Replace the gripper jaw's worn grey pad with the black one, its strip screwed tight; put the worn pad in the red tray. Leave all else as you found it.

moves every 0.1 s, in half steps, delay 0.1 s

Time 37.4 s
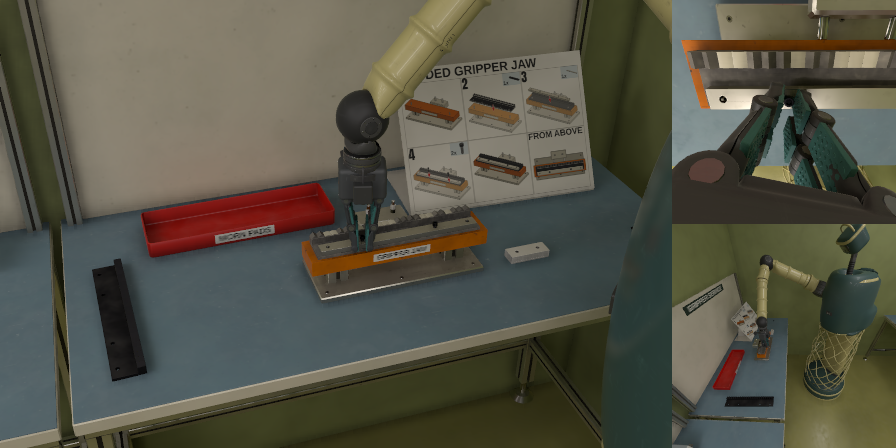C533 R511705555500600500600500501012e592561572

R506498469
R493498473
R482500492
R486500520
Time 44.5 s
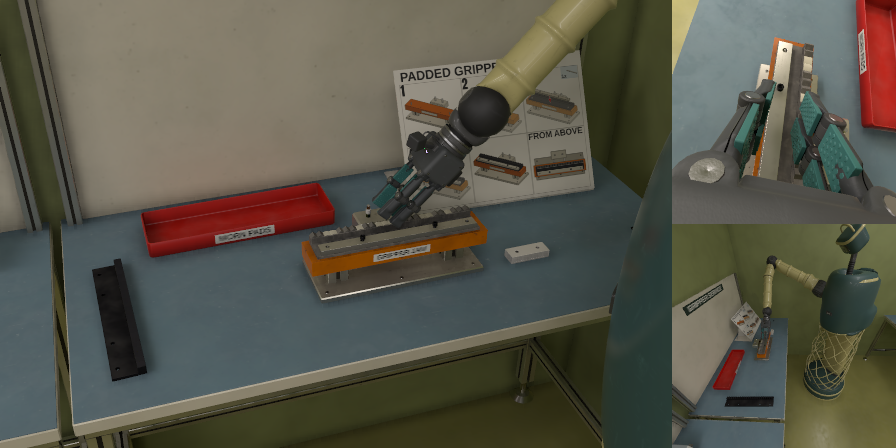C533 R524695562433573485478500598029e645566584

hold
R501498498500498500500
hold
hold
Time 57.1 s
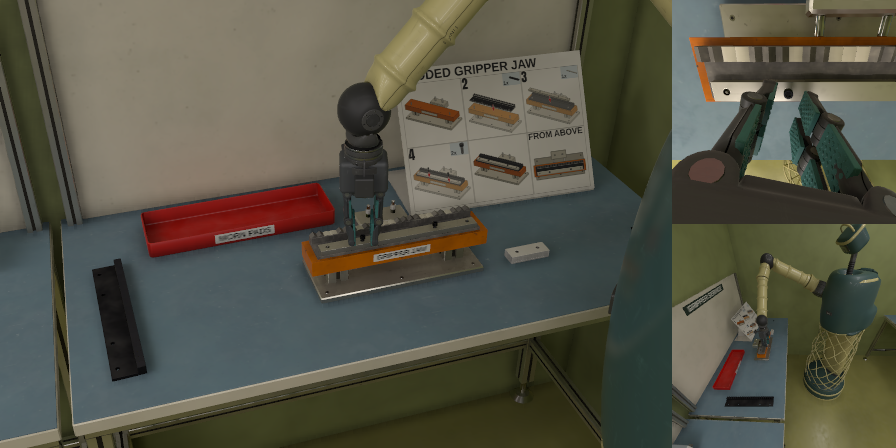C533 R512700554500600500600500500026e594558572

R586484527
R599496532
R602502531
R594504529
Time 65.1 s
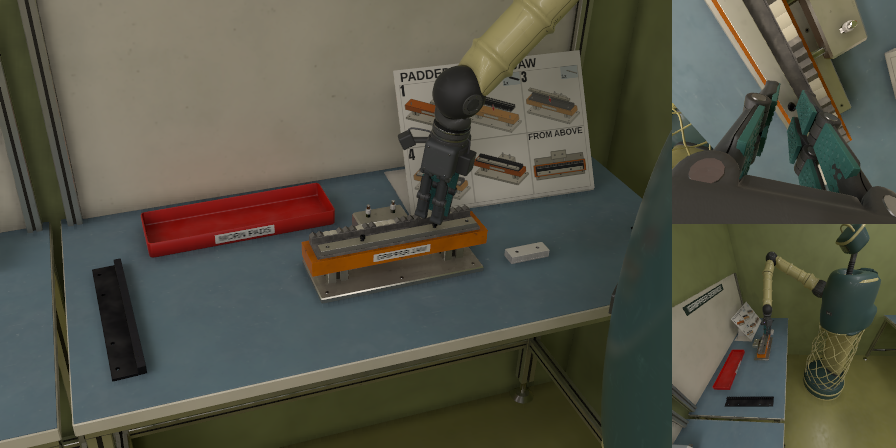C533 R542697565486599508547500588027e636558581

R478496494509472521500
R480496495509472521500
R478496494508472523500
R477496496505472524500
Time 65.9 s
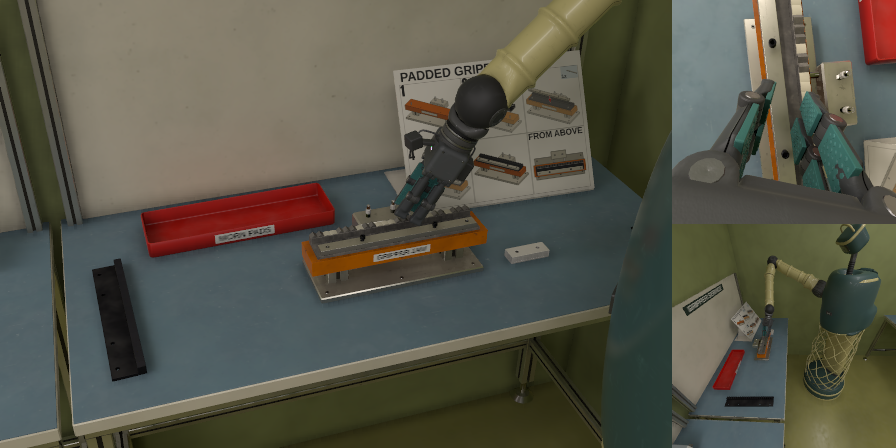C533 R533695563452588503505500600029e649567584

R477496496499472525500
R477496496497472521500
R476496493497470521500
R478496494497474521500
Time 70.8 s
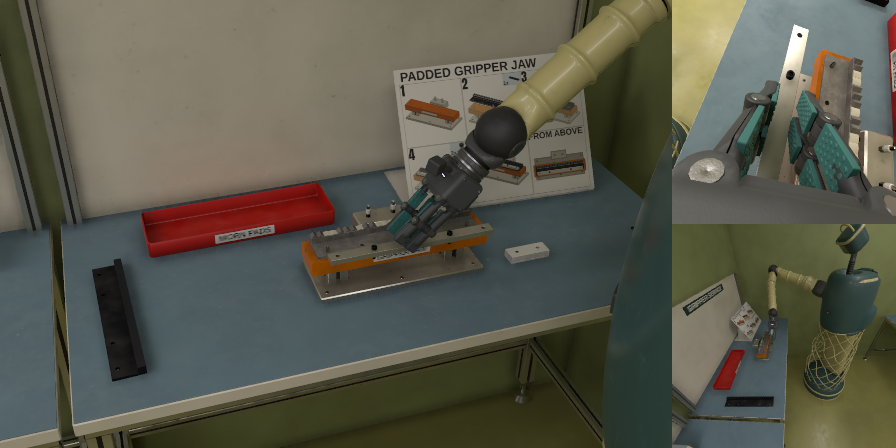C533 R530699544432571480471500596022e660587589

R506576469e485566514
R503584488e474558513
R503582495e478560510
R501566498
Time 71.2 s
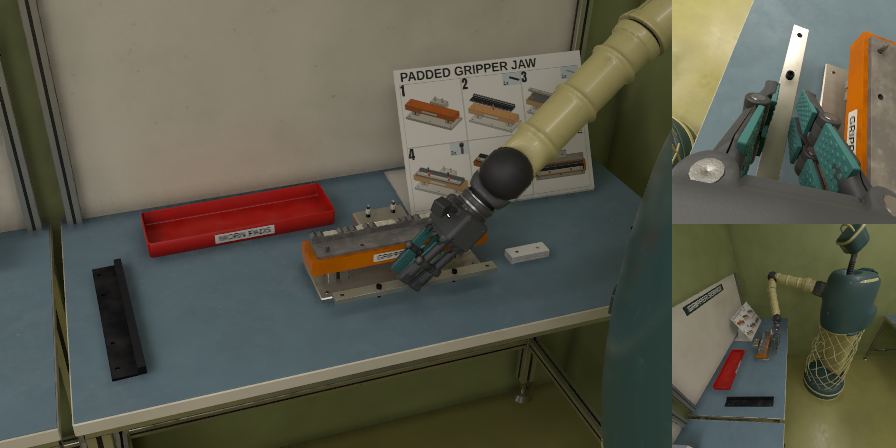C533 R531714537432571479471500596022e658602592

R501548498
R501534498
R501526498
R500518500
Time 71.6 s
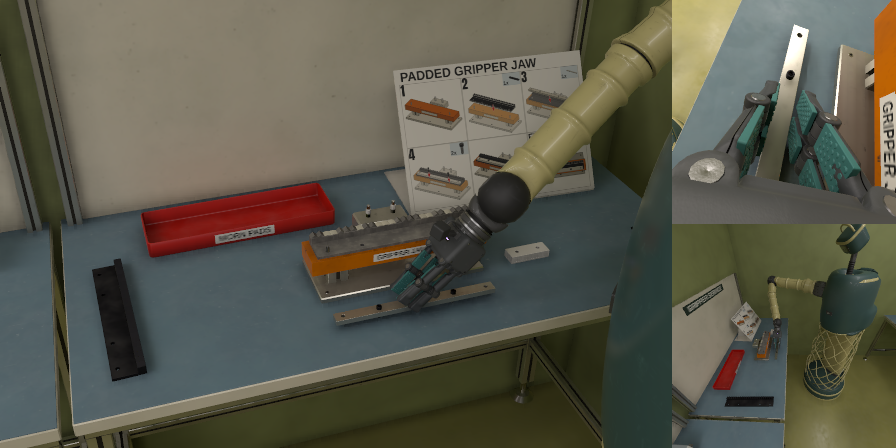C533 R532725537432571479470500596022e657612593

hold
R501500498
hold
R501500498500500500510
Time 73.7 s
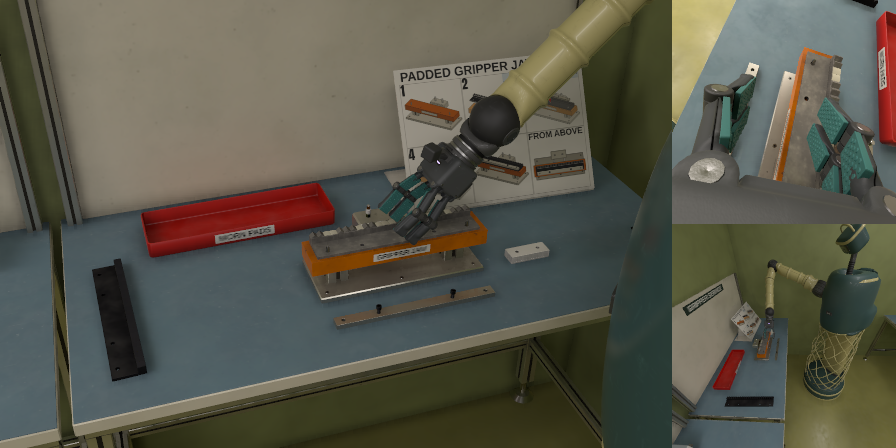C533 R527696556432570479470500595066e654575587

R486502552e428442477
R492500530e463474488
R499500513
R501500503
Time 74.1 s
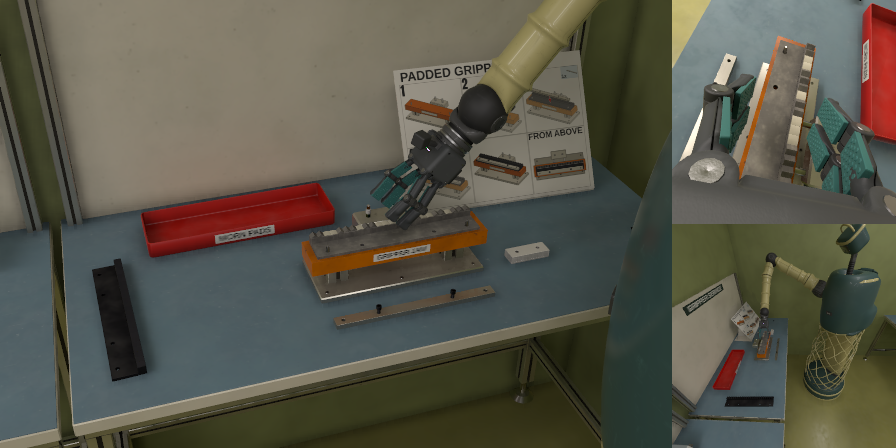C533 R525696566432571479470500595066e637560581

hold
hold
R498510499
R500522500
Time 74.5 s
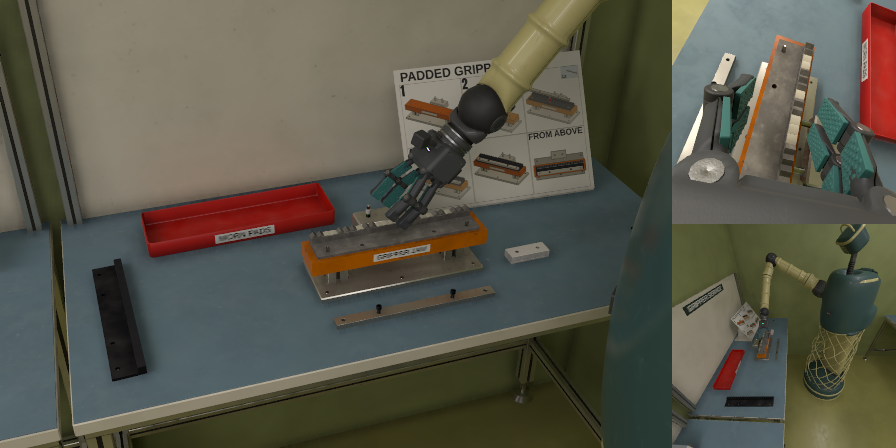C533 R525696566432571479470500596066e637560582

R502534501
R500540500
R500536500
R499524497
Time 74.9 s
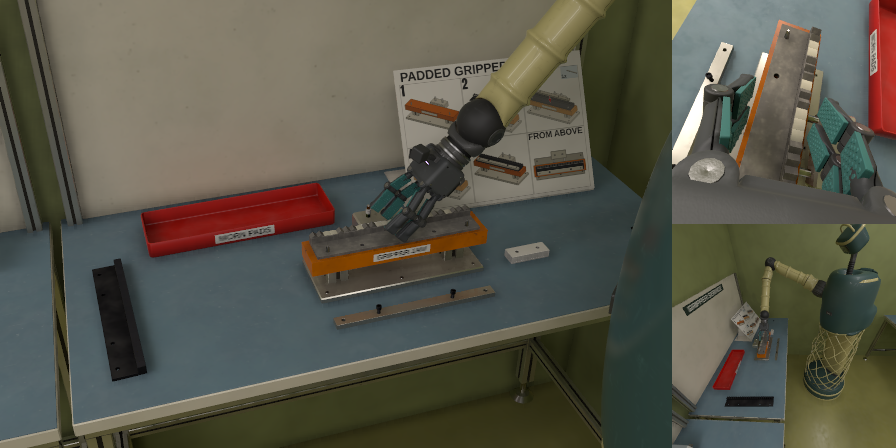C533 R525704566433571479470500596066e639569585

R499510497
hold
hold
R500500500500500500460
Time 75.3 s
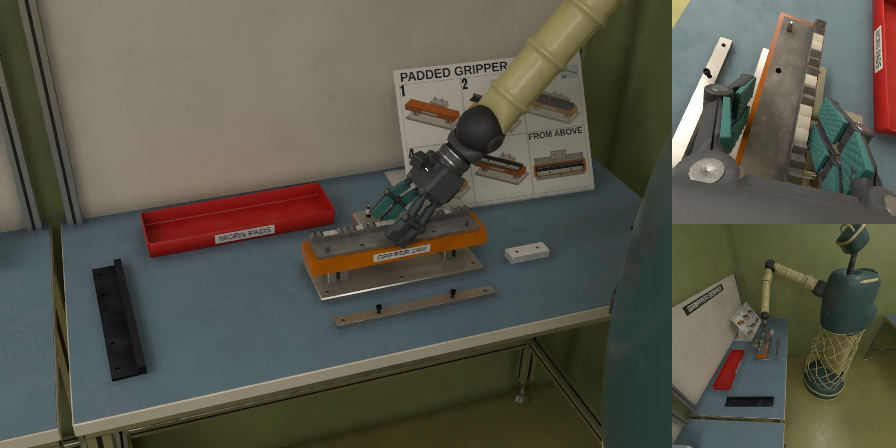C533 R525706566432571479470500596066e640574587

R500500500500500500460
R499500497500500500460
R497502498500500500490
R498502499500500500490
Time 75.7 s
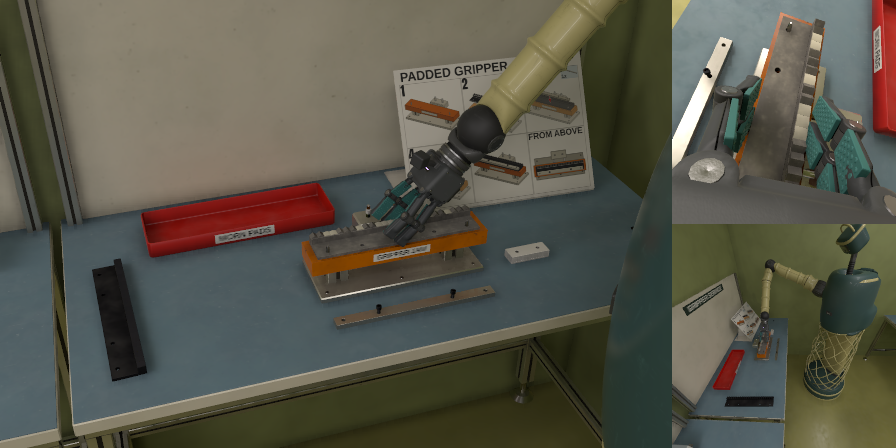C533 R525706566432571479470500596056e640573587

R498502499500500500490
hold
hold
hold
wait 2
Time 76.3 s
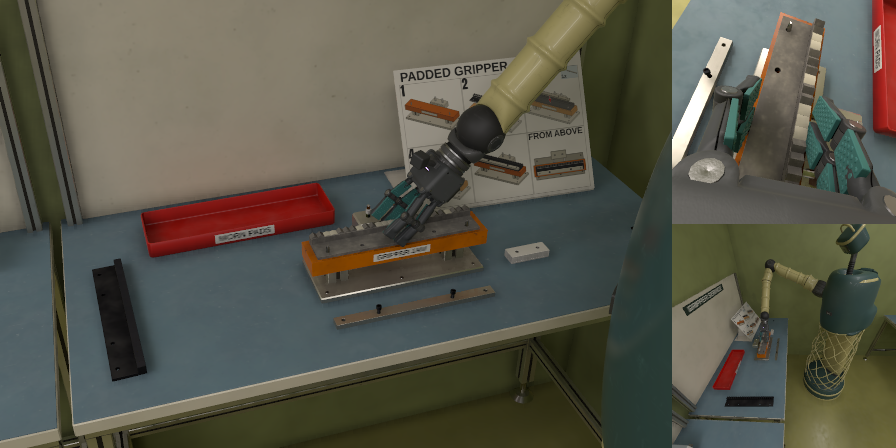C533 R525706566432571479470500596056e640573587

R498496499
R498488499
R498478499
R499470497
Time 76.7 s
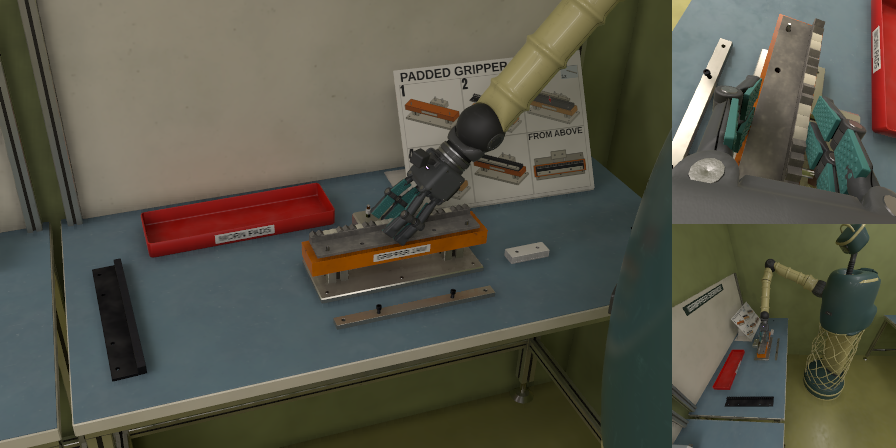C533 R525705566433571479471500596056e640572586

R499470497
R499476497
R498486499
hold
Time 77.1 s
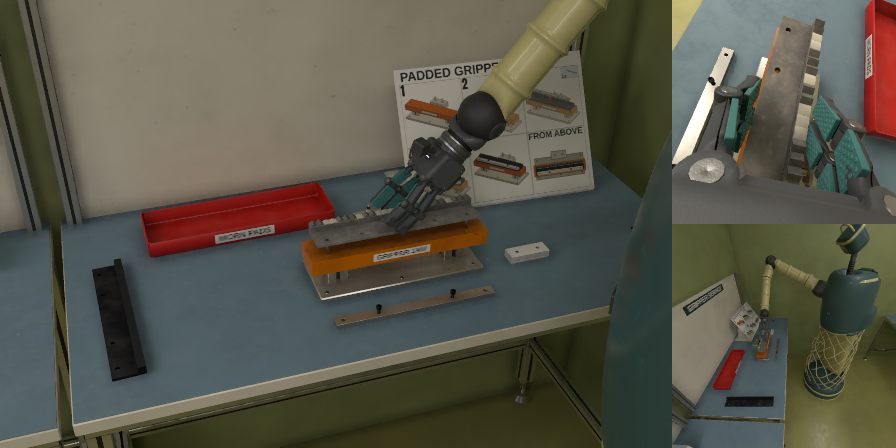C533 R525700566432571479470500596056e638565584

hold
R499484497
R496470500
R477460508
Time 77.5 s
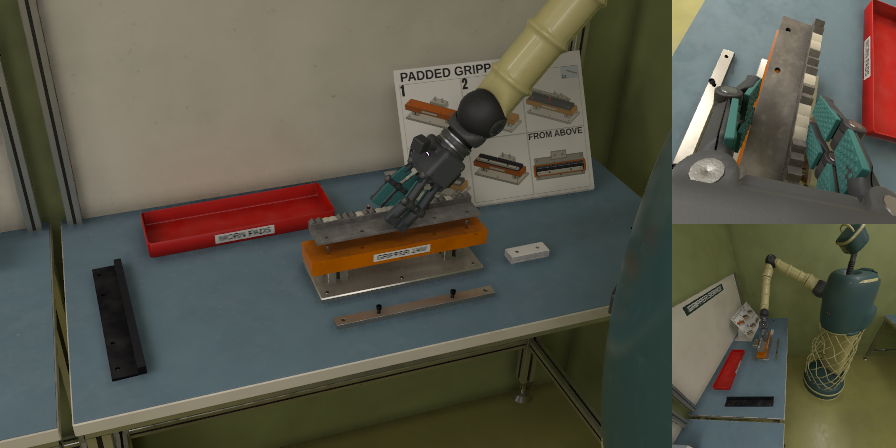C533 R525698566432571479470500596056e638563583

R456460521
R430474534
R413492542
R408500548
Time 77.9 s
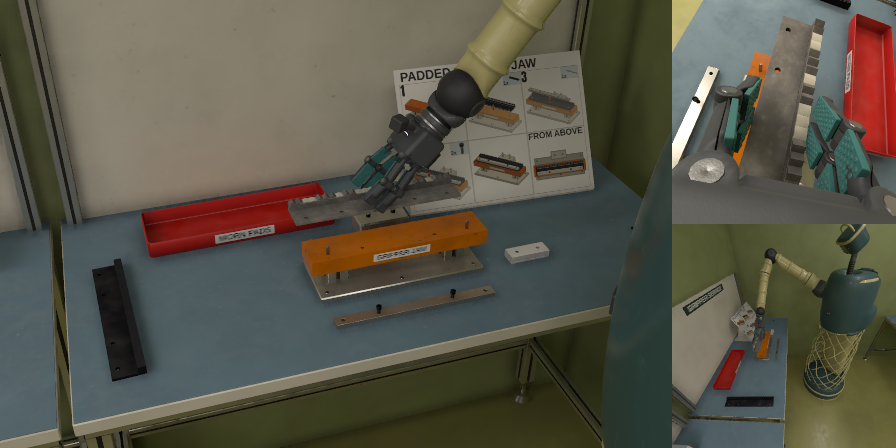C533 R513691572433571479470500595056e623552576

R408500548
R409500547
R409500547e400516473
R406500547e404520470
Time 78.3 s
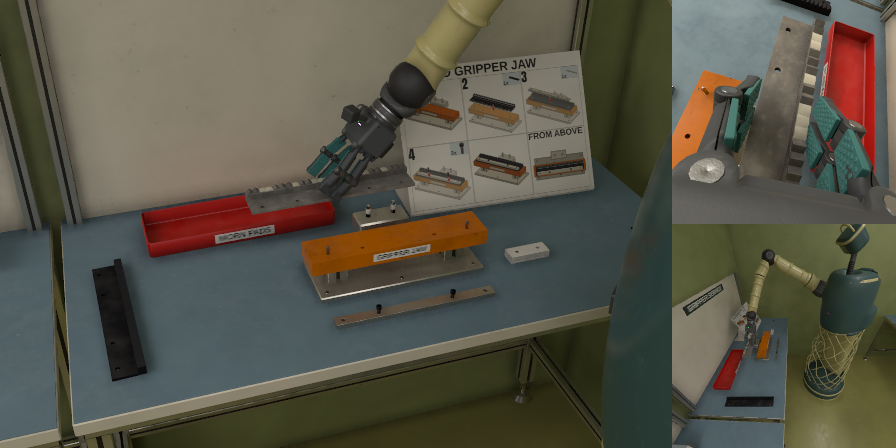C533 R493691582433571478470501595056e599552570

R405500549
R409502549
R411500550
R409500549
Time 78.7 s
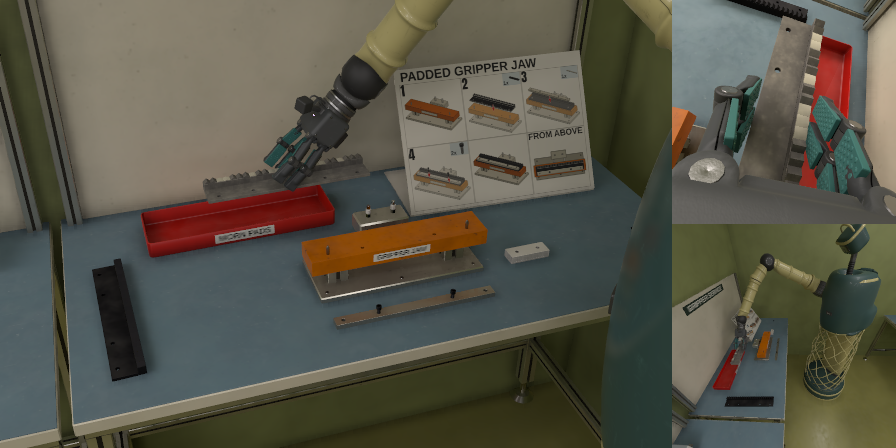C533 R472692593433571478469501595056e577557563

R408504548
R413522547
R425544542
R448564530
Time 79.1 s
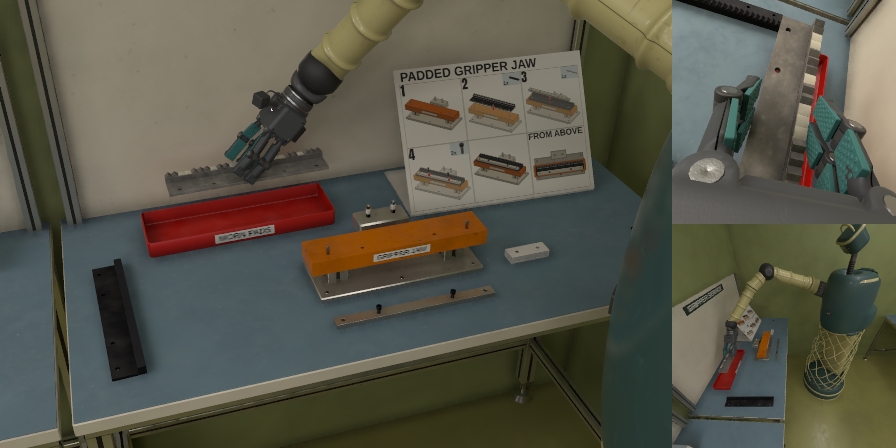C533 R453695602433571478469501595056e561570558

R474574517
R492558509e484556507
R502536504e493532505
R502514501
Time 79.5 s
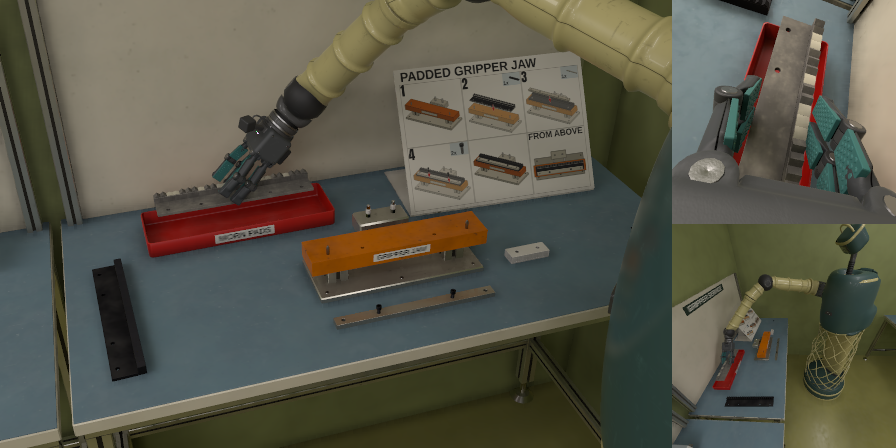C533 R447708606433571478470500595056e554587559

hold
hold
hold
R503498499
hold
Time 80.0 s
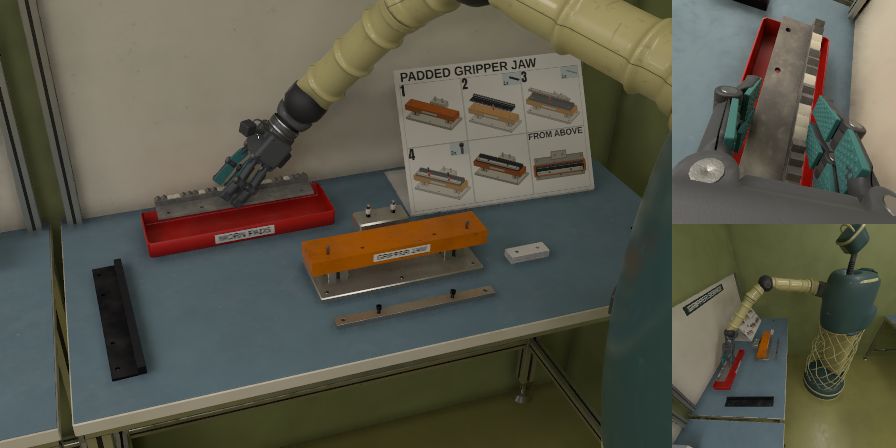C533 R447710606432571479470500595056e554589559

R501502498
R501512498
R501528498
R500548500
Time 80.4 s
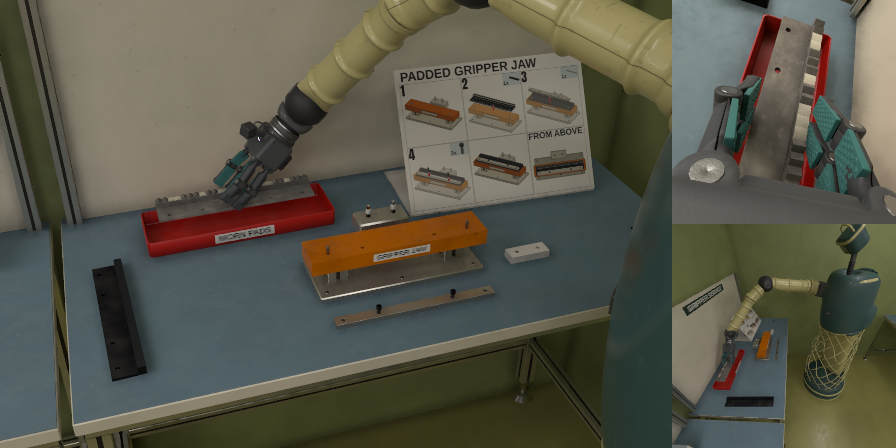C533 R447712606432571479470500595056e554590559

R500554500500498500500
R500546500
R501534498
R502524497
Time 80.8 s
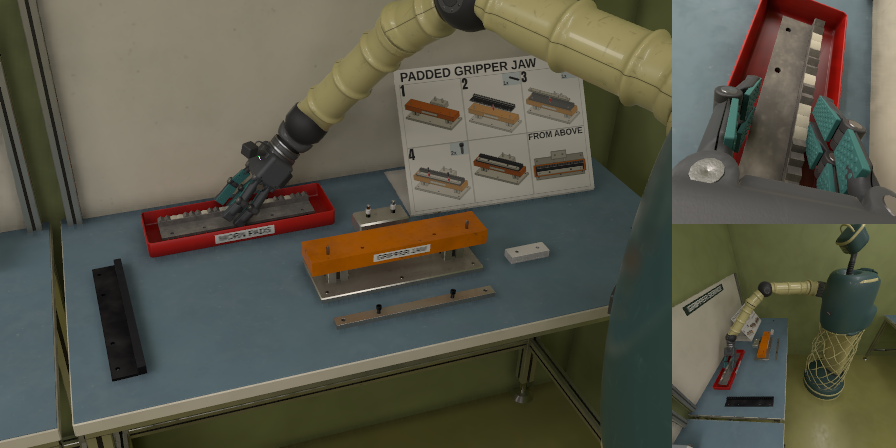C533 R447723606433571478469500595056e553599560

R501512498
hold
hold
R500506500500500500510
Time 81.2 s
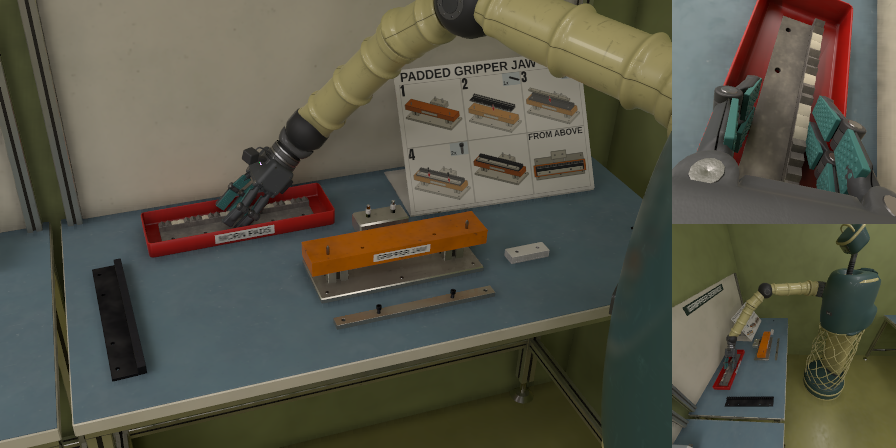C533 R447725606433571478469500595056e553602561

R500506500500500500508
hold
hold
R501504498
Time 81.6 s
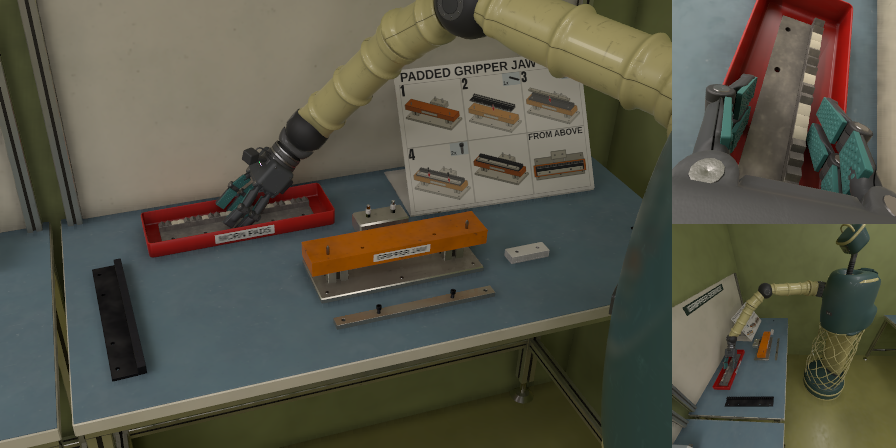C533 R447725606432570478469500595064e553602561

hold
R501496498
R501484498
R500462500
R501440498
R499424497500508500503
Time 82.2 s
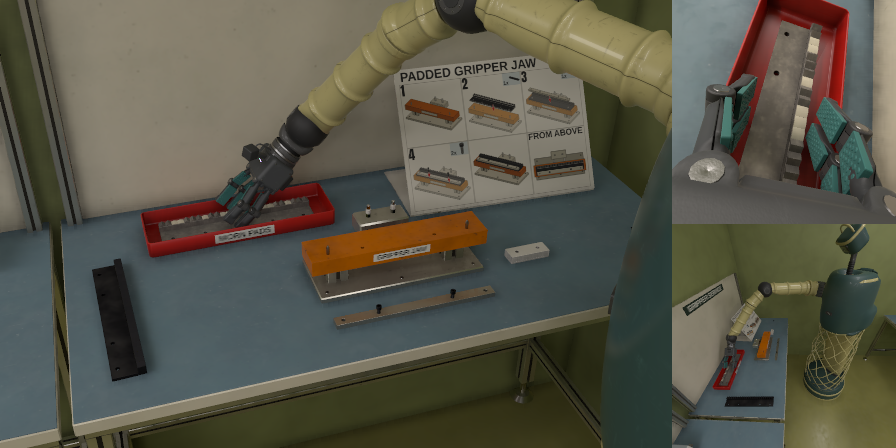C533 R447722606432571478469500595064e553599561

R500422500498518499500
R496422495498526499500e509414480
R491422483501532498500
R483432462501536498500
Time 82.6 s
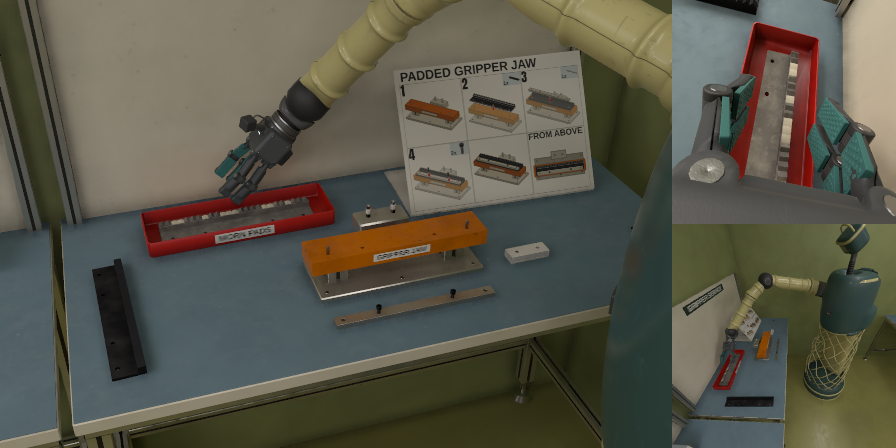C533 R447705606430570486481500598067e556582559

R478454439500538500500
R477476436500532500500
R482494451501520498500
R485504462500514500500
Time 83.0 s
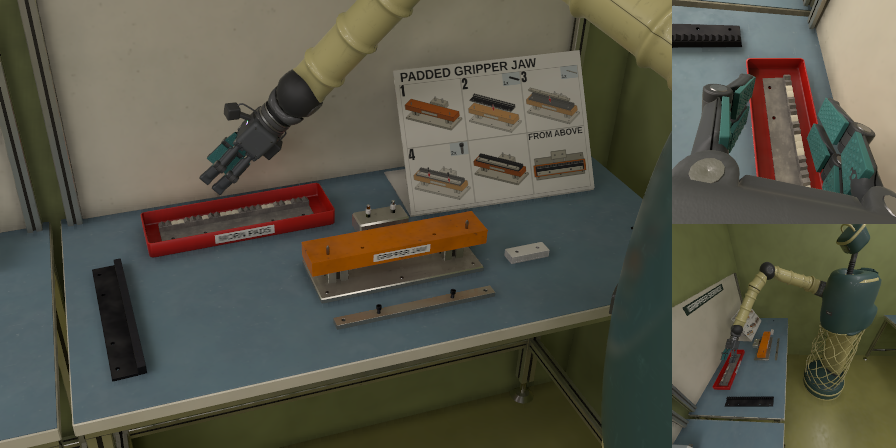C533 R443694595429570505508500600067e561569557

R487504463498510499500e578568584
R492496470498510499500e569570569
R487494470501510503500e545560547
R480496454501516503500e523560532
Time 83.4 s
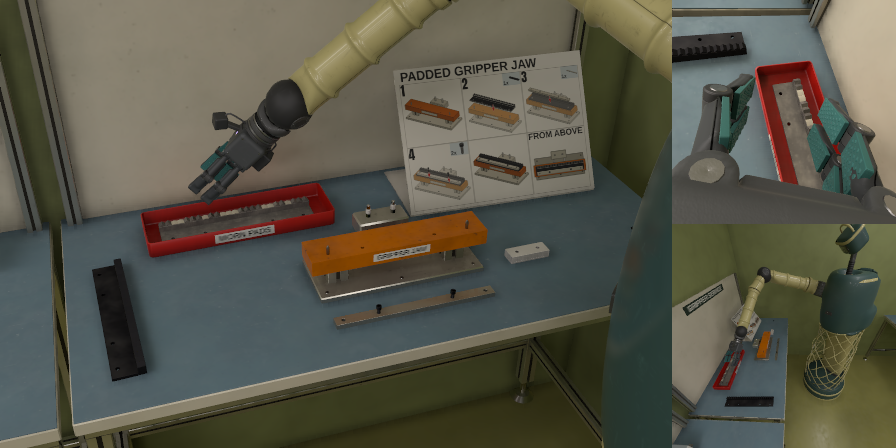C533 R440695587431572512517500599067e574580571

R468498426500526500500e491556511
R461498411500536500500e464546491
R454498404501538503500e439530469
R449500404501536503500
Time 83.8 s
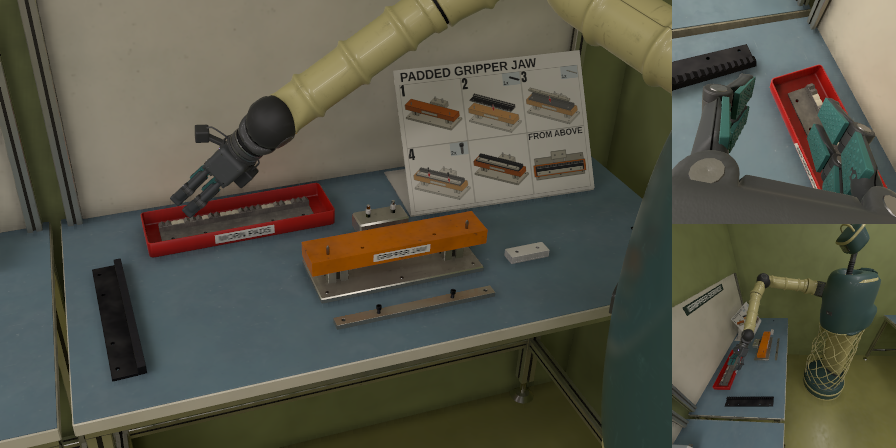C533 R434694573435572525536500593067e573591574

R445500406502536501500
R441502413500538500500
R434500418500538500500
R429502422501538498500
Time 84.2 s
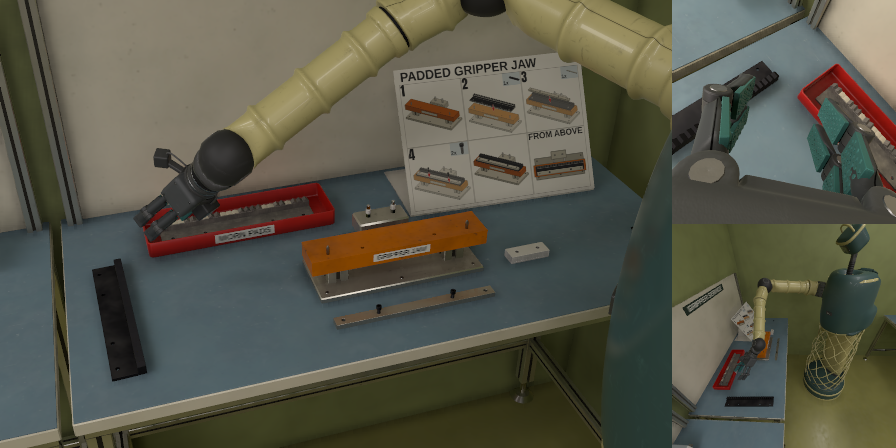C533 R423694554444571542560501580067e555595562

R425502429503538499500
R428512436502536501500
R442532448502536501500
R463552465500536500500
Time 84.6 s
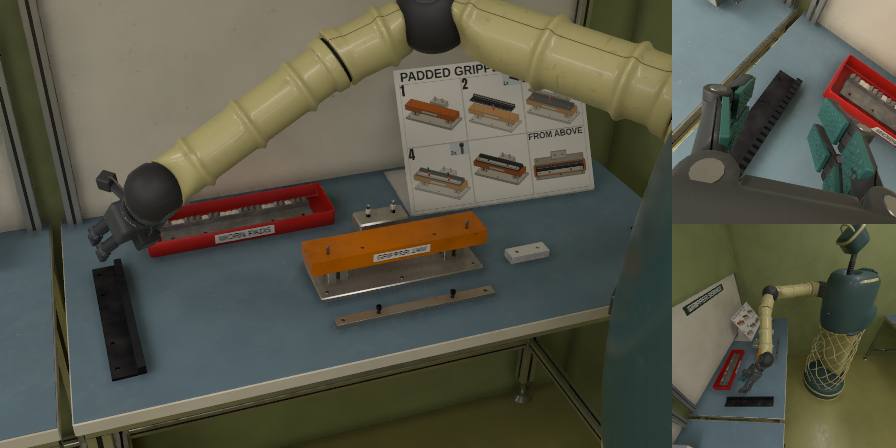C533 R407695539458571557580500560067e534602540

R481568480500534500500
R492568493502528501500
R498552499502518501500
R502530501502510501500
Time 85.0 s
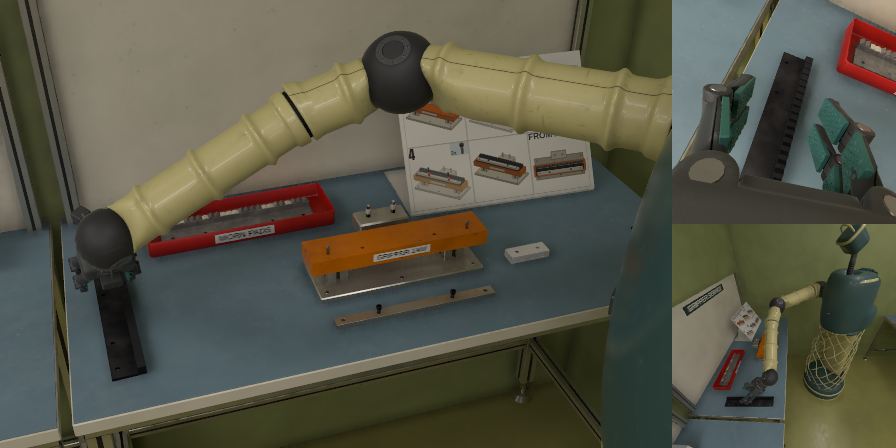C533 R402708533474571565593500537067e523618524

hold
R500502500
hold
hold
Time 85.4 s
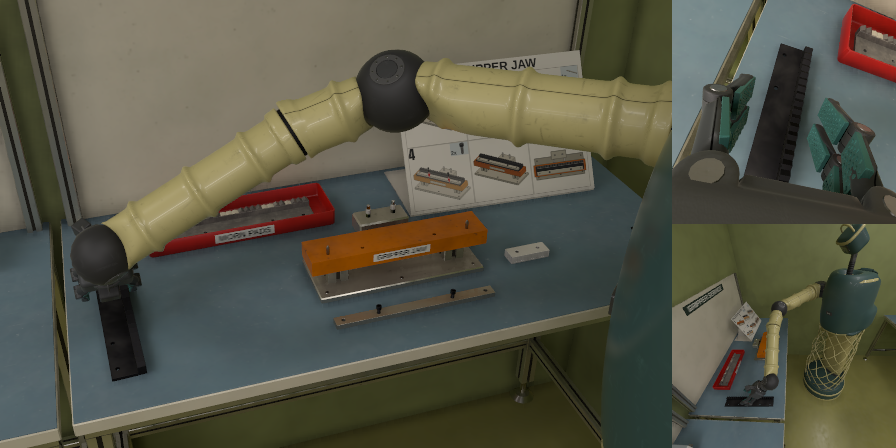C533 R402712533476571567594500533067e521621521

hold
hold
R502498501
hold
R501500503
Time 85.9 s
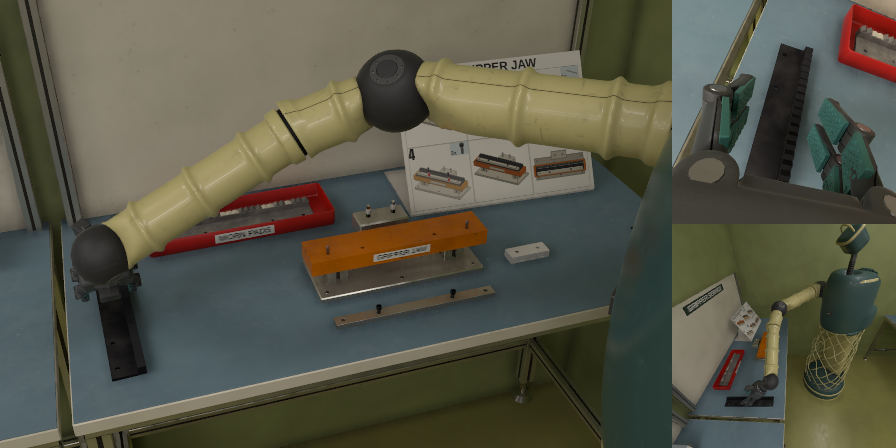C533 R402712533476571567594500533067e521621521

hold
R500500500
hold
R500508500
R502518501
